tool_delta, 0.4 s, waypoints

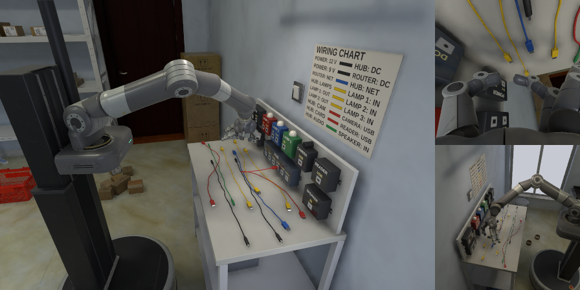R 154 574 1202, 11 87 48, -95 -5 30, 22, tips 0 -24 158, 30 124 158, 0 22 160, -30 123 159. Camera 671, 0 45 89, 100 1 0

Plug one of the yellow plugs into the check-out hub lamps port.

R489496534495499491501t500500500i500501499m500500500r500503498
